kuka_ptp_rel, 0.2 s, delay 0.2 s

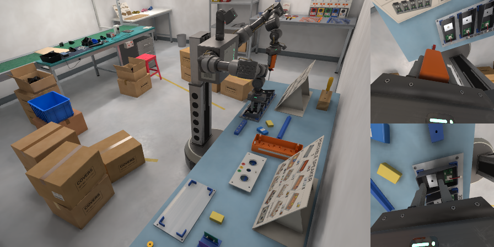R joints 104 30 -115 127 -69 0 95, 422 -206 65, 0 0 -100, -100 2 0, 32. L joints 132 37 -110 134 -71 28 152, 391 236 244, 0 0 -100, -55 -83 0, 42. Torso joints 679. Base. Camera 765 -1593 931, -46 68 -57, 85 52 -6

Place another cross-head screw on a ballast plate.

R: PTP_REL {A1 1.72, A2 6.91, A3 -0.83, A4 2.18, A5 -1.68, A6 0.49, A7 -4.79}
R: GRIP(23.8)
L: PTP_REL {A1 -0.02, A2 0.07, A3 -0.03, A4 0.01, A5 -0.01, A6 -0.04, A7 -0.07}
L: GRIP(31.8)
